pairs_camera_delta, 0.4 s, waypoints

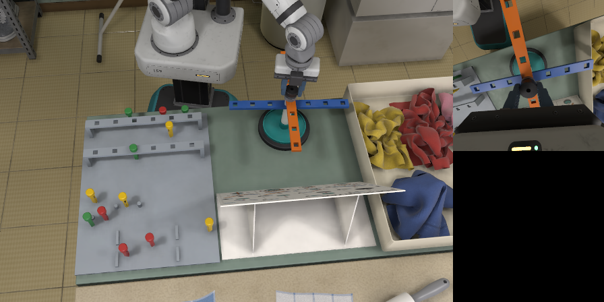R 180 -166 1269, -1 50 87, 99 10 -5, 34. Camera 1208, 1 -50 -87

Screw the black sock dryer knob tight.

position x=+0 y=-1 z=+0 rotation rx=-0.3 ry=+19.5 rz=+33.7 grip=-34
